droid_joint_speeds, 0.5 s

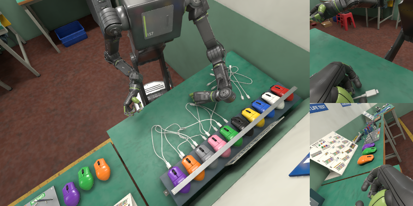R joints -25 12 -14 128 -55 -55 141, 408 -260 105, 92 16 -35, 17 -99 -1, 10, tips 17 29 107, 18 65 108, 6 43 74, -10 40 66, -22 39 59. L joints 39 18 -35 66 77 -112 -64, 383 136 23, -48 15 -86, 30 96 0, 9, tips 18 -30 106, 18 -65 108, 6 -43 74, -10 -40 66, -22 -39 60. Torso joints 457. Base. Camera 778 -252 855, -47 13 -87, 36 93 -5

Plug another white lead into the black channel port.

[0.00, 0.00, 0.00, 0.00, 0.00, 0.00, 0.00, 0.89, 0.000, 0.000, 0.000, 0.000, 0.000, 0.000, 0.000, 0.000, 0.000, 0.000, 0.000, 0.000, 0.000, 0.000, 0.000, 0.00, 0.07, -0.26, 0.01, 0.11, 0.14, -0.10, 0.87, -0.002, 0.006, 0.000, -0.002, -0.004, 0.000, 0.000, 0.000, 0.000, 0.000, 0.000, 0.000, 0.000, 0.000, 0.000, 0.000, 0.000, 0.000, 0.000]
